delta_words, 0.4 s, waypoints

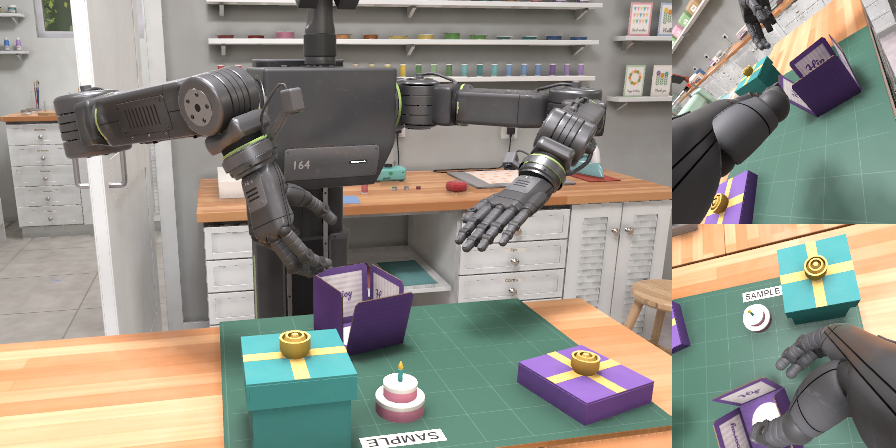R -15 206 706, 70 59 40, -15 67 -73, 51, tips 13 6 105, 20 69 105, 5 70 105, -8 34 56, -18 32 50. L 226 263 835, -15 98 -10, 74 18 65, 35, tips 46 -77 57, 22 -121 81, 3 -128 87, -15 -122 82, -32 -103 72. Base. Camera 1271, 0 25 97, 100 0 0

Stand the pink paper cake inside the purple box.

R right 31 down 15 near 39 tipnear 16 ccw 18 tipleft 15 close 3t499503500i500502500m500501500r500500499l500501500 L right 0 open 1t500500500i500500500m500497496r500501501l500500500 B500500500
